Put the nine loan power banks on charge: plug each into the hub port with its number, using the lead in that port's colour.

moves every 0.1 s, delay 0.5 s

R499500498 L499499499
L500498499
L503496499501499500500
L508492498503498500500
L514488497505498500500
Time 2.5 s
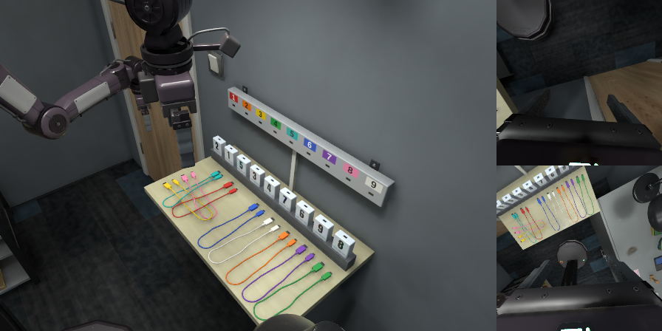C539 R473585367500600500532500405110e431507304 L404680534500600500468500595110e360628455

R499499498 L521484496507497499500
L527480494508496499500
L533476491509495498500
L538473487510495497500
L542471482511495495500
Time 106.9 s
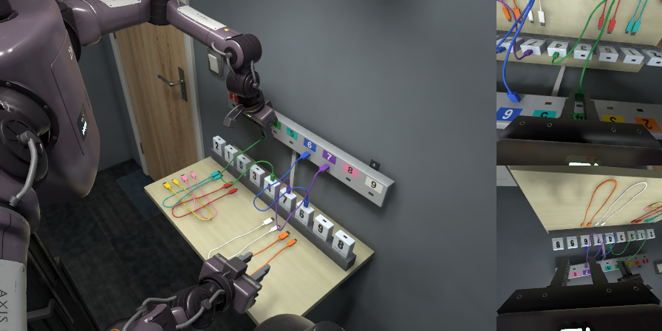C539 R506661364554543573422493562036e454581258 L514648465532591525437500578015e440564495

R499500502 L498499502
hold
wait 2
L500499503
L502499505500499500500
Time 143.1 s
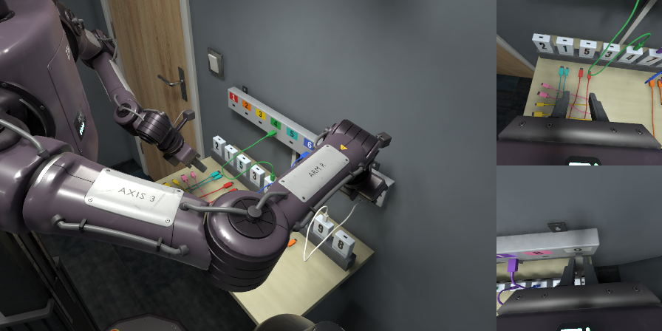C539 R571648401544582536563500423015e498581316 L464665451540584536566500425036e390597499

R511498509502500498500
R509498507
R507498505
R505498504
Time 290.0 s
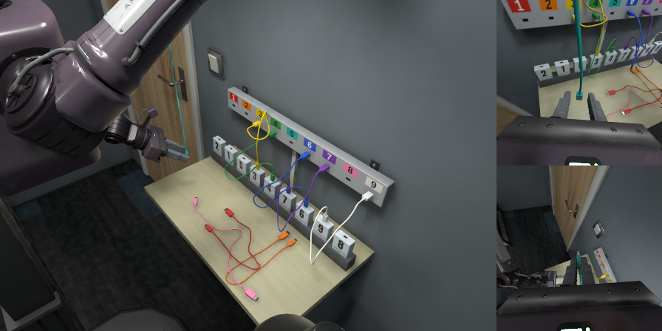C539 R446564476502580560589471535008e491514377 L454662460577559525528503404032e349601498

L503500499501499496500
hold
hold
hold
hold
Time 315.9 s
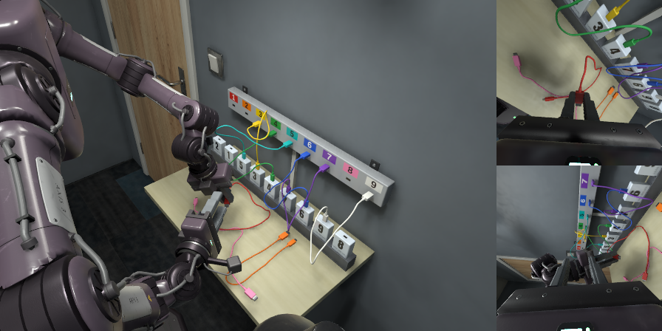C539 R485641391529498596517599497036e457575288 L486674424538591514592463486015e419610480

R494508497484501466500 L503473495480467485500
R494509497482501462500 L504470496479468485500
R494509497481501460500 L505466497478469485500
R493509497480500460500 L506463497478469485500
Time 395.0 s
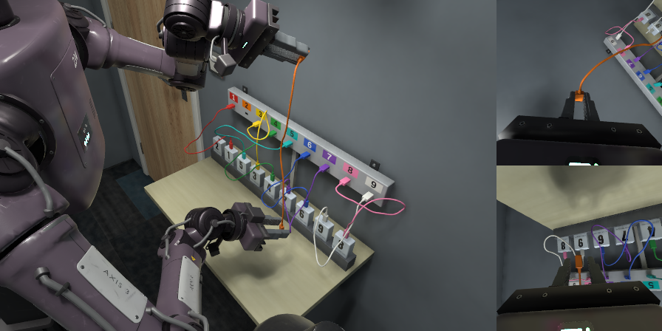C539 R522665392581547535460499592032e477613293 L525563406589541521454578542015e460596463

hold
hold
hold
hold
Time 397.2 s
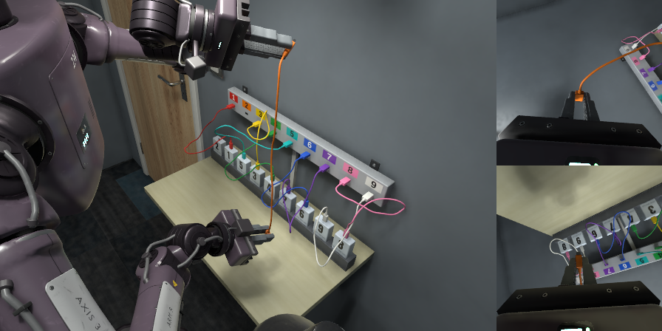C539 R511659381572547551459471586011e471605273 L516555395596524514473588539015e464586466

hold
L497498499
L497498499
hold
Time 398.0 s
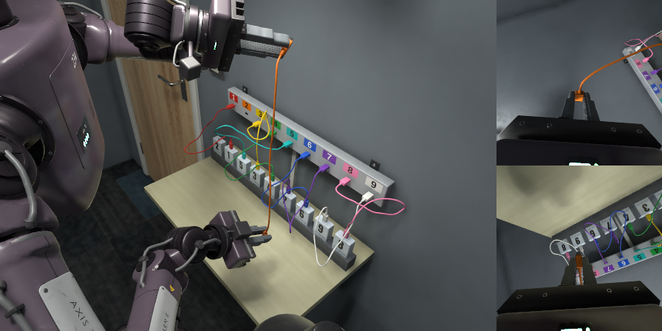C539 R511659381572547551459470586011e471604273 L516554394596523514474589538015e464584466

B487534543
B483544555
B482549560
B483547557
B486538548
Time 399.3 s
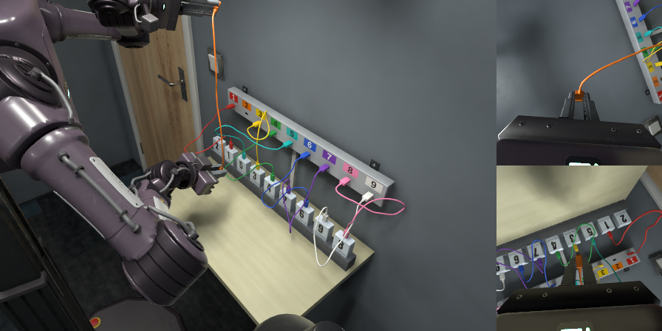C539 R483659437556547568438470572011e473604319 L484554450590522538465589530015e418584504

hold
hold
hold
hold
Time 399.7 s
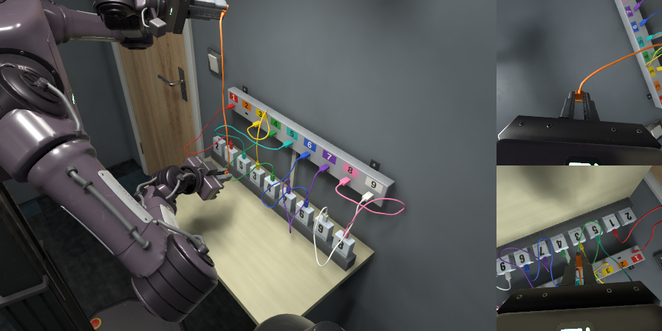C539 R485659435556547568438470572011e474604320 L486555449590523538465589530015e417585505

hold
R497499501
hold
hold
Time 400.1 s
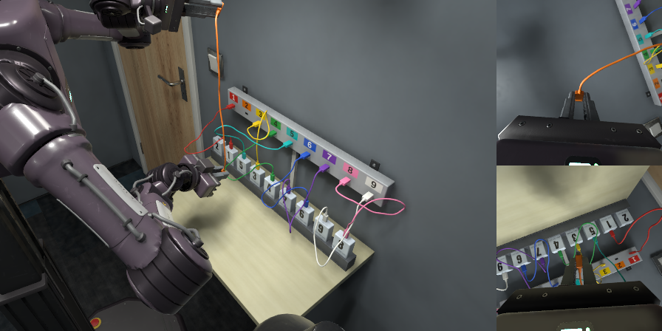C539 R484659436556547568438470572011e473604320 L485554450590522538465589530015e417584505

hold
R495493504499499500500 L505500504504504500500
R490488510498497501500 L511503509508507500500
R482489521495497505500 L518508517512507501500
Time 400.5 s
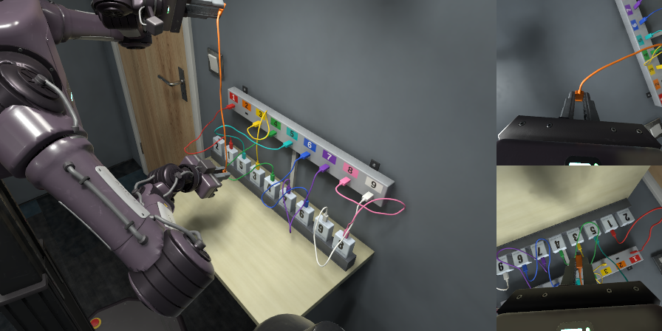C539 R484659436556547568438470572011e473604320 L485554449590523538465589530015e417584505

R475492531491497509500 L524510523516506501500
R470492537488497511500 L528512527519505501500
R469491540488497510500 L530512529521505500500
R471491542489498506500 L525510533523506502500
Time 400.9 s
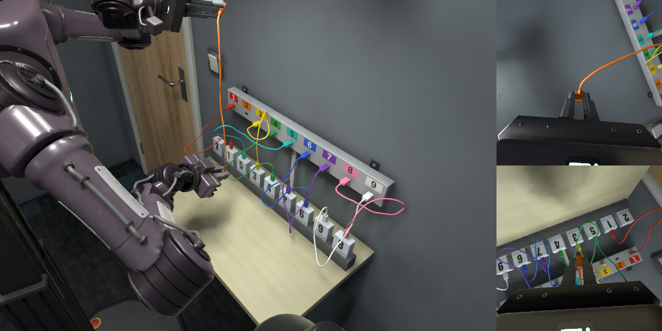C539 R483657437555548568437470572011e474604321 L487555450591521536466587535015e413588506

R474490546489498502500 L516507539525507505500
R479491543491499498500 L502503536522508506500e468536493
R486494536494500495500 L488498530516508506500e476530489
R491494531495500493500 L481495525512507506500e488529484
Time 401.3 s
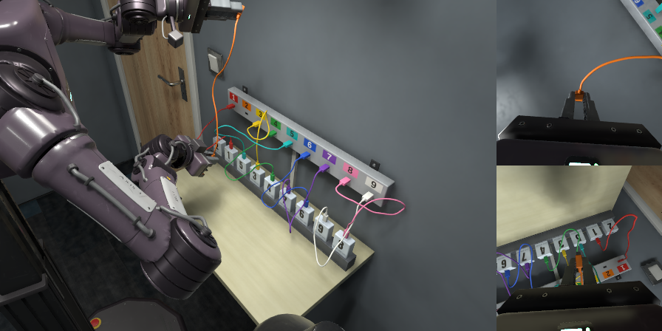C539 R473653451545564563438472573011e474611334 L499560460593514533468575559015e403590512

R494496529496501492500 L479496524511507507500e495520487
R498500532498501491500 L474496526512508507500e487496506
R502503537499501489500 L467497529512509508500e475481521
R508510537501501488500 L460502534512510509500e458483520
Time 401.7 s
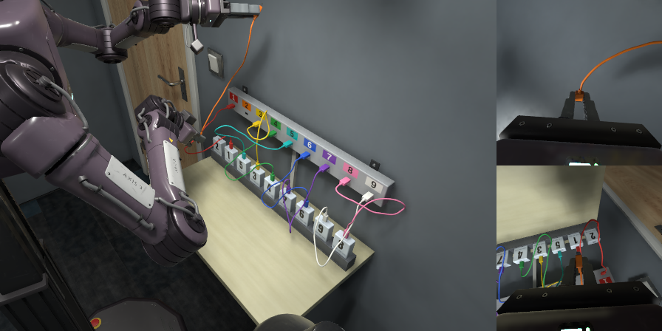C539 R463650470543573553437482576011e467619358 L504562476596511526472548583015e390602510

R516519531505501488500 L455510536513512509500e443491511
R521524523507500489500 L455516534514514507500e439502498
R523524516507499491500 L457520531514515505500e449513486
R520521510506499494500 L461521530513514504500e461515482
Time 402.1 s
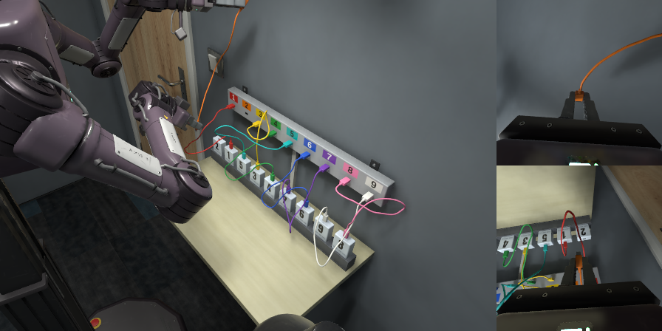C539 R462649484554569548437495577011e468612378 L494561488597516516479530593015e382604512

R513518505503500497500 L466521527512512503500e464506485
R506513502501500499500 L472518522510510502500e468499490
R501506500 L479512517507507501500e475495494
R499501499 L487506510503504500500e484494498
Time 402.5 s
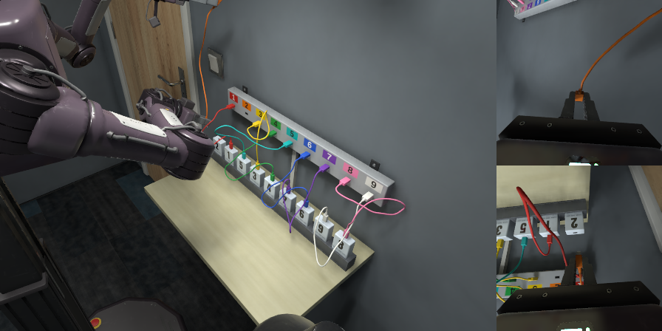C539 R469658499565555552438501578011e469604390 L475567504596526502495510599015e358604512

L495502502501502500500
hold
L501499498
hold
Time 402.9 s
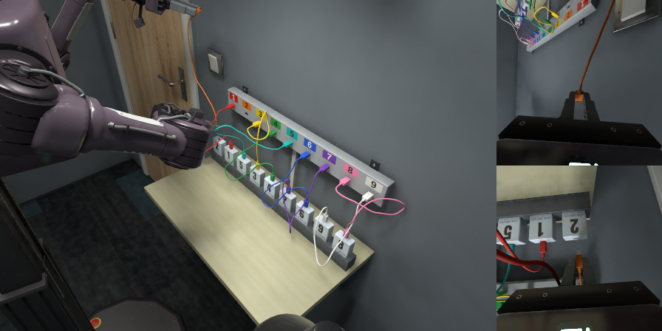C539 R474665501568550554437500578011e466603393 L461575516594531490513494599015e344605506

hold
hold
R499498499 L499499499
R499498498
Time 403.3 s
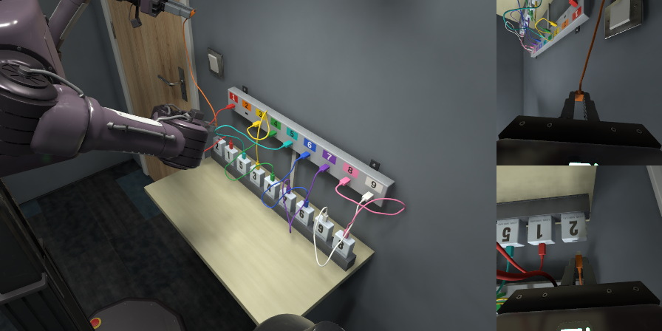C539 R474665501567550554437500578011e466604393 L458577518594531488516492598015e342604506

hold
hold
hold
hold
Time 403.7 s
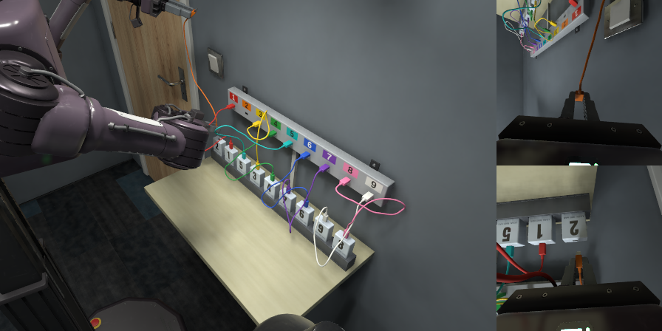C539 R474665501568550554437500578011e466604393 L459577518594531488515492599015e342604506

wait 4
R503503498
R507507497501500500500
R505506497
hold
R500499499
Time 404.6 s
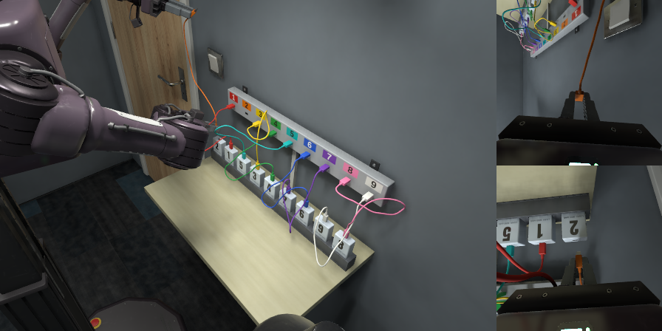C539 R474665501568550554437500578011e467604393 L459577518594531488515492599015e342604506

hold
hold
R499499498
hold
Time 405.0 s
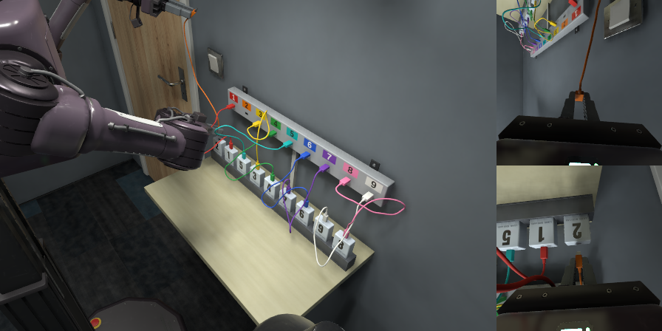C539 R476667501567550554437500578011e467604393 L459577518594531488515492599015e342604506

hold
R500499498
R501499498
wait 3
R499503499
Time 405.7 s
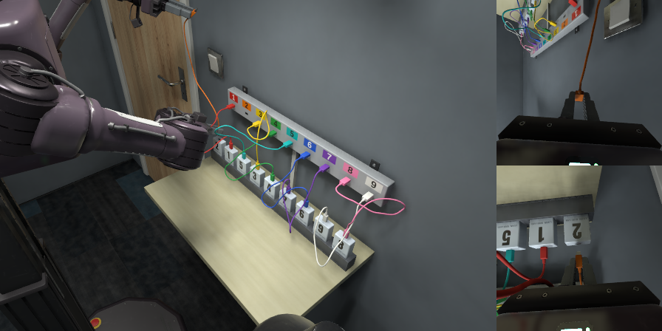C539 R476667501567550554437500578011e466604393 L459577518594531488515492599015e342604506

R498507500501499499500
R498506500
R499503499
hold
hold
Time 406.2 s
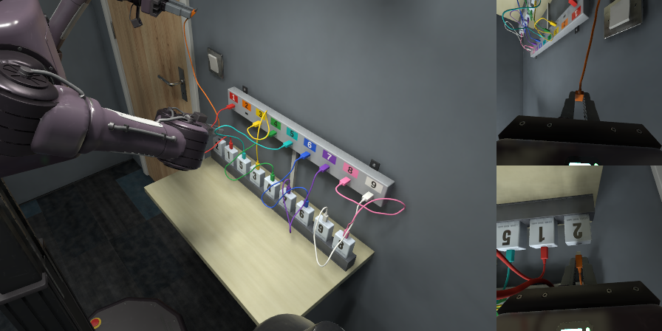C539 R476667501567550554437500578011e467604392 L459577518594531488515492599015e342604506

hold
R499501498
R499504498
R498504498
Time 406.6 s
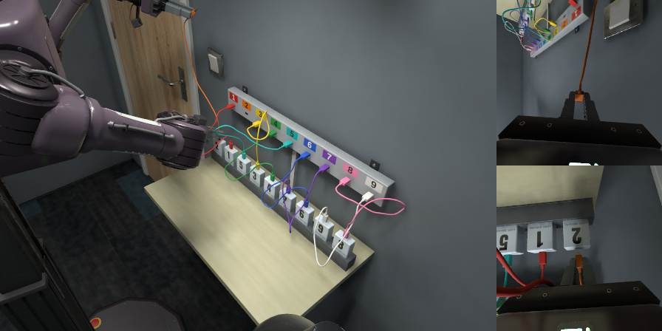C539 R476670501567549555437500577011e465604393 L459577518594531488515492599015e342604506

R499503498
R499505499
R499507498499500500500
R499508498
R499509498
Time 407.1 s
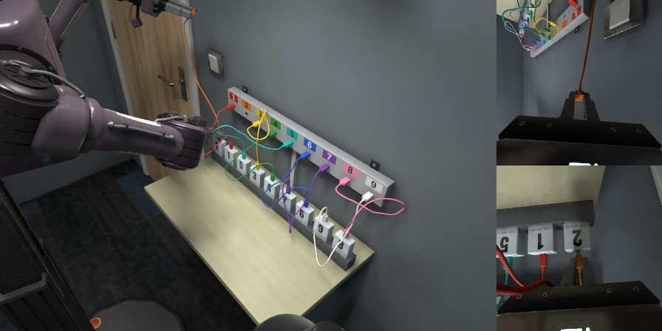C539 R476671501568549555437500577011e465605394 L459577518594531488515492599015e342604506

R500507498
hold
R499507498499500501500
hold
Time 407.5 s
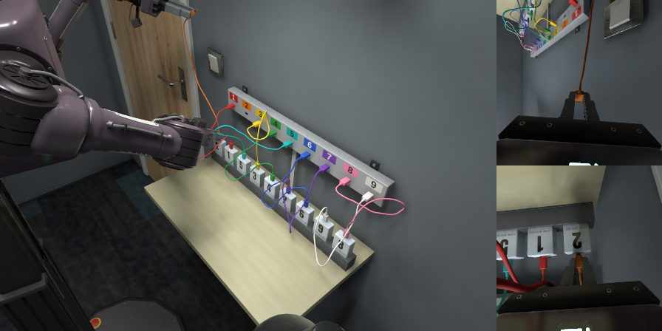C539 R476672501568548555437500578011e463605394 L459576518594531488515492599015e342604506

hold
R500509498
R500511498
R500513498
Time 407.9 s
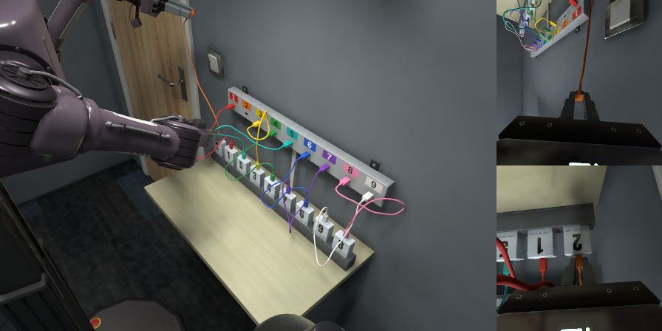C539 R476673501568548555437500578011e463605395 L458576518594531488515492599015e342604506

R500514498
R500511498
R500507498
R499505498
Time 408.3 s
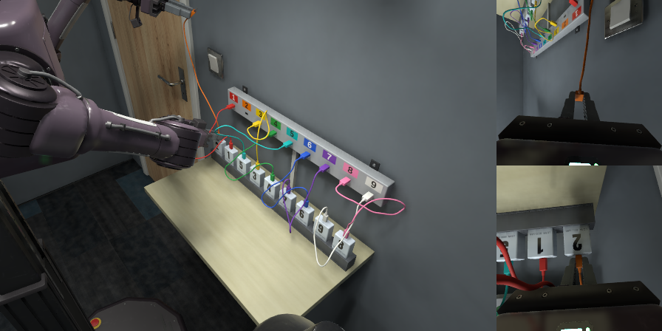C539 R476673501569547555438500578011e462605395 L458576517594531488515492598015e342604507

R499503498
hold
R499502498
hold
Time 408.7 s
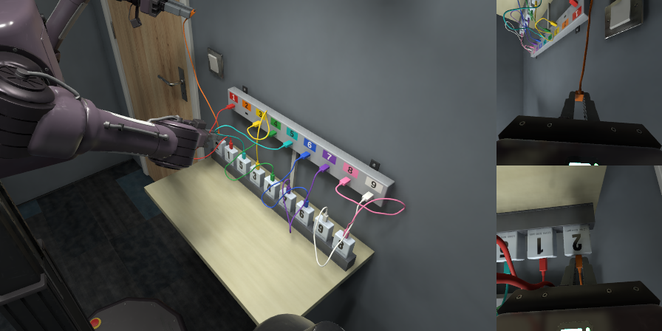C539 R476673501569547555438500578011e463605395 L459577518594531488515492599015e342604507

hold
R499502498499500500513
hold
hold
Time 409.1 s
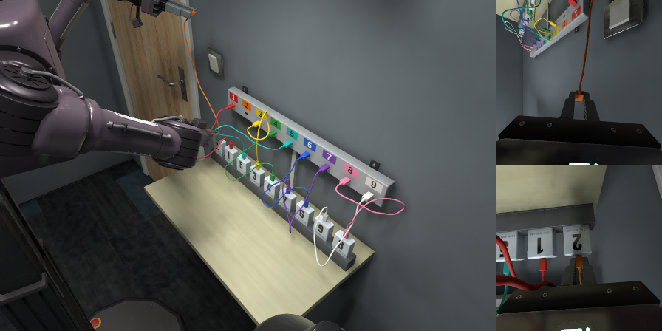C539 R476673501568548555437500578011e463605395 L459576518594531488515492599015e342604507

R499502498500499501500
hold
R500499498500500500500
R499498498
R494493494
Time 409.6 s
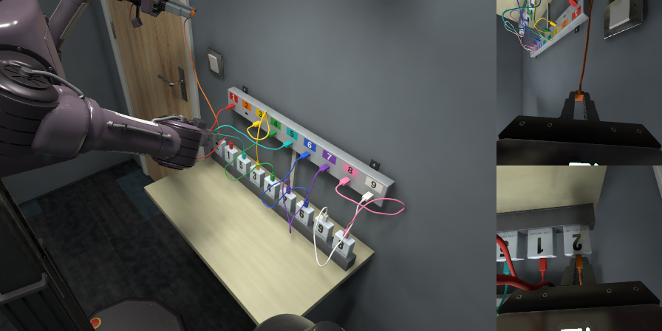C539 R476673501569548555438500578014e463605395 L459576518594531488515492599015e342604507

R488487489
R483479485498500502500
R479471481496500505500
R477462479494500509500
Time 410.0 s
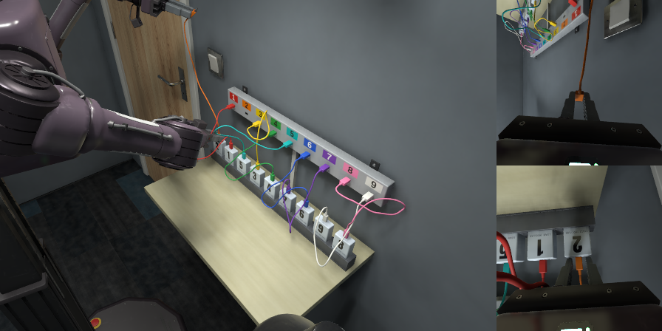C539 R476674501568549555437500578024e463606394 L459577518594531488515492599015e342604507

R479459475492500511500 L500500497
R487467464492498510500 L503506495499498503500
R495479451494497509512 L507514492497496507500
R505493443496496506500 L512522487494493510500
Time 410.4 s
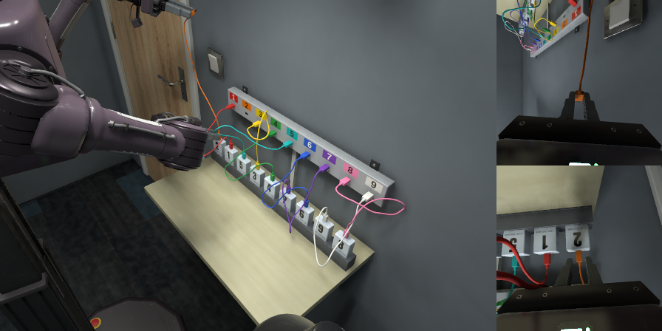C539 R470667497567552554437500578024e469604390 L459577518594531488515492599015e342604506

R511504442498495504500 L517529483493491513500
R513509446500495502500 L519533481492489515500
R511509452500496502500e509490447 L518535482492488515500
R510508456501497502500e505488451 L517534483493487515500e527480519
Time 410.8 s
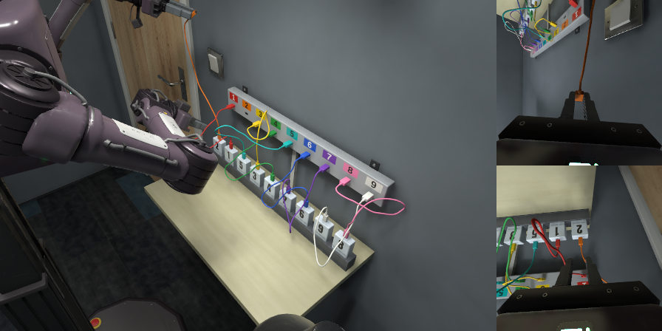C539 R462652484556567549435499576024e472612372 L460579517593534489514494599015e342603508

R508508459502497502500e508480455 L515533484494487514500e541495514
R509507460503498501500e510473458 L515531483495487513500e551506508
R509505462504499502500e507472462 L515529483496487513500
R508504465505499502500e504473466 L515525482498489511500e554506499
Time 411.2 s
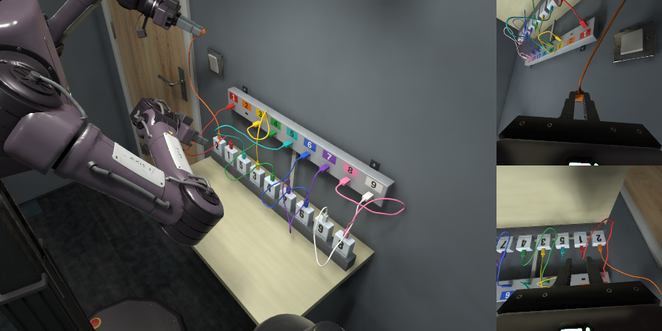C539 R466653462550570551430497572034e476612352 L467590511587549496502505600015e344596513

R507504468506500502500e499477469 L514522482499490510500e545488504
R506504469507500502500 L513521484499489510500e540470509
R505502469508501502500 L512521485499489509500e540461508
R506502469510502502500 L511522485499489509500e543459502
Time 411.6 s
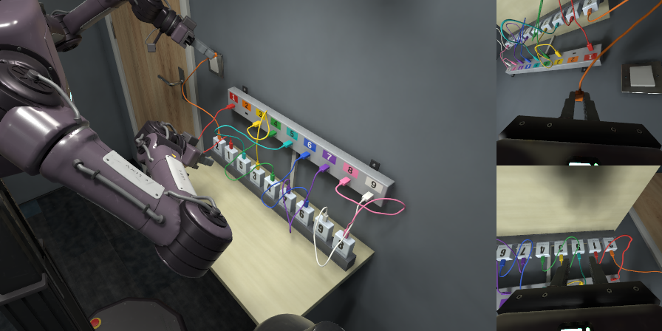C539 R471656442545570555427493568036e481600328 L475607504573568508477514596015e366593519

R507501468511502502500 L511523485500488509500e546460496
R509501465512502503500 L512525486501488509500e547463490
R511502457517502504500 L512534488501489508500e543475485
R513501451520502505500 L510541491501491507500e536488483
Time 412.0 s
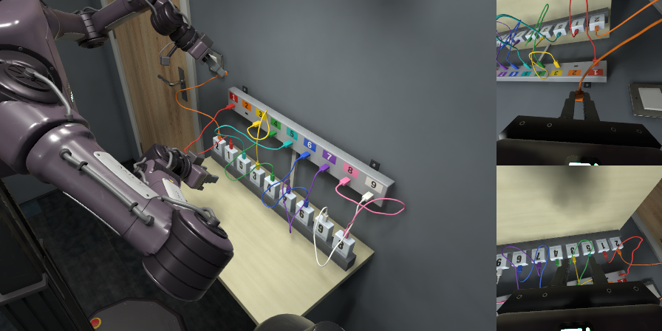C539 R475658429542566562428483567036e478591313 L482617497559579518459510591015e384583522

R511500453519502506500 L505542496501495504500e521502488
R508500462516502505500 L502537501e507511494
R504499474512501503500 L502527506
R502499484508500502500 L504516508
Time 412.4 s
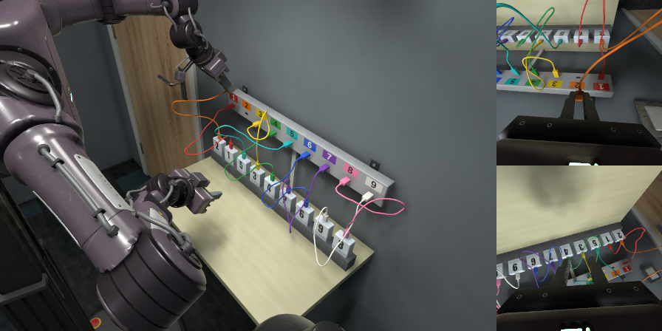C539 R479658414542556572431468565036e470582298 L488628492544585527443504582015e403568518

R501499492 L503507505
hold
hold
hold
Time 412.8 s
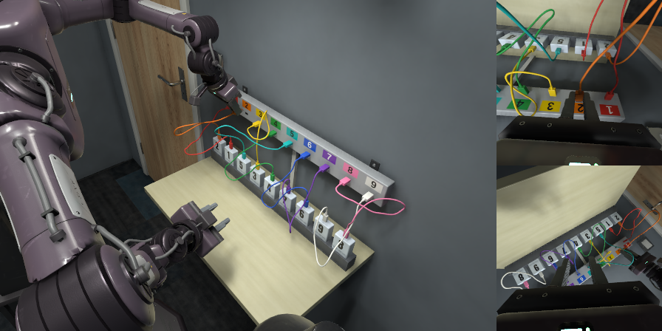C539 R484659394541539583436447556036e463574290 L491645490537587531437499578015e409570515

R498500501
hold
R498499501500500500500
hold
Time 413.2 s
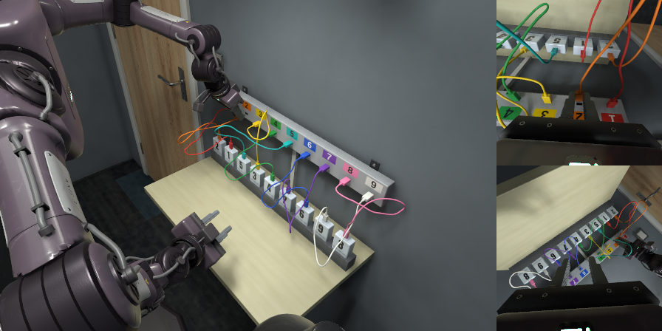C539 R485659391540535585437443553036e462573289 L493648492538587531437500578015e409571515

L498500501
R499500500 L498500502
hold
hold
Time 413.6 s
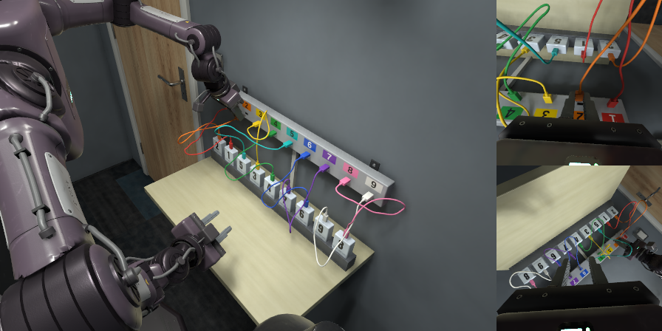C539 R485659391540535585437443553036e462573290 L493648492538587531437500578015e409571515

hold
L499499503500499500500
L499499505499499500500
L500499504
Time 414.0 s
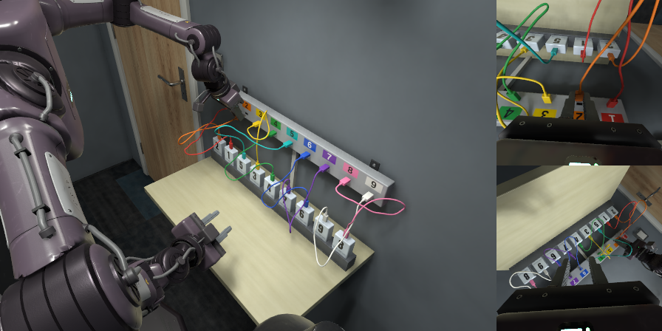C539 R485659391540535585437443553036e462573290 L493648492538587531437500578015e408571515

L501499503
L500499502
hold
hold
L500499501
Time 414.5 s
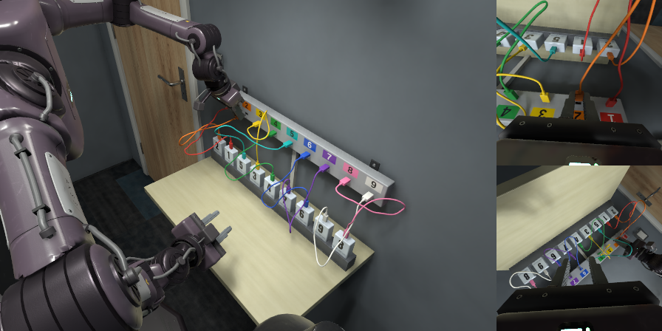C539 R485659391540535585437443553036e462573290 L493648494537588530437500577015e408571515

L502499502
L502499502
L502499503
L503499504
L503499504
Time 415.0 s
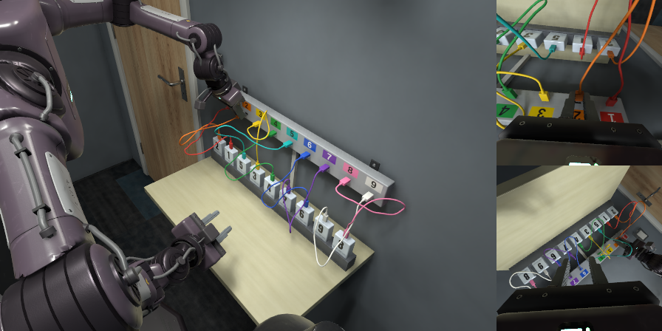C539 R485659391540535585437443553036e462573290 L494648494537588530437500577015e408571515

L505499505
L506499506
L505499506
hold
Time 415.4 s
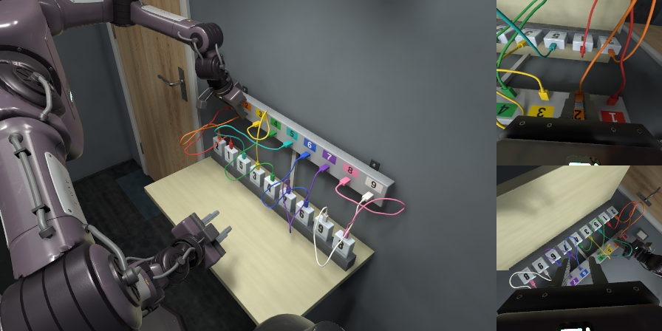C539 R485659391540535585437443553036e462573290 L495648495537588530437500577015e409571515

hold
L504499505
L506499507
L507499508
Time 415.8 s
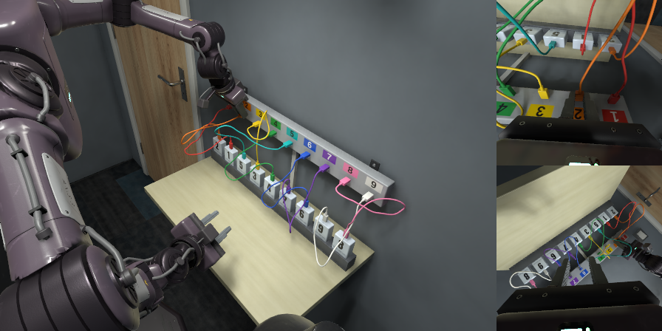C539 R485659391540535585437443553036e462573290 L496648496537588530437500577015e409571514

L508499509
L506499507
L503499505
L501499503
L499499501
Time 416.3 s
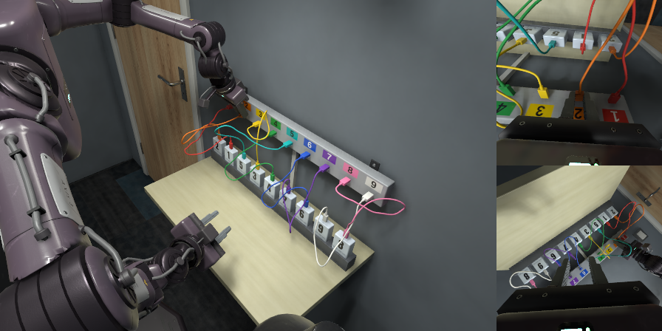C539 R484659391540535585437443553036e462573290 L496648496536588530437500578015e410571514

hold
hold
hold
hold
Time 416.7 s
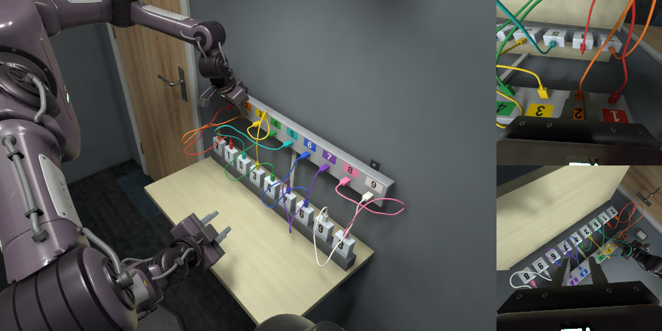C539 R485659391540535585437443553036e462574290 L496648496536588530437500578015e409571514

L499499501501500500513
hold
hold
L499499501
